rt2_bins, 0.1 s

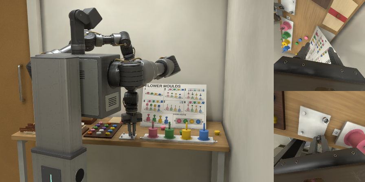R 393 -100 32, 0 0 -100, 70 -71 0, 14. L 657 3 302, 11 -22 -97, 88 47 -1, 63. Base. Camera -1122 -854 574, 89 42 -17, 43 -90 -1

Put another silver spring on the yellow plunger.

0 129 126 142 129 128 128 233 128 128 128 128 128 128 109 128 128 128
